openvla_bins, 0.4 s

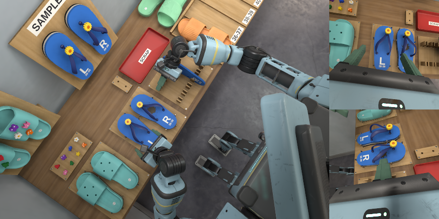R -26 -101 992, -41 74 54, -84 -53 8, 0. L -77 135 914, -50 -27 82, 64 -76 14, 96. Base. Camera 1101, 0 -16 -99

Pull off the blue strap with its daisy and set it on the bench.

117 127 144 132 131 128 1 149 83 155 128 115 110 223 128 128 128
